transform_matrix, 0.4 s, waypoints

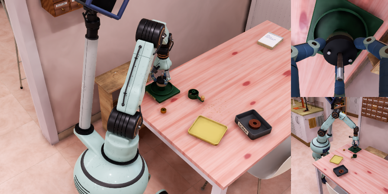R 402 253 832, 0 0 -100, 13 99 0, 53, tips 0 -34 146, 30 18 146, -30 17 147. Base. Camera -628 -840 2056, 48 57 -67, 77 -64 0
matrix: -0.992 0.130 0.004 0.402 0.130 0.992 -0.003 0.253 -0.004 -0.003 -1.000 0.832; gripper: 0.053; thumb: 0.000 -0.034 0.146; index: 0.030 0.018 0.146; middle: -0.030 0.017 0.147
base: 0.000 0.000 0.000

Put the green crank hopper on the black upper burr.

matrix: -0.992 0.130 0.004 0.402 0.130 0.992 -0.003 0.253 -0.004 -0.003 -1.000 0.849; gripper: 0.066; thumb: 0.000 -0.041 0.146; index: 0.036 0.021 0.146; middle: -0.036 0.020 0.147
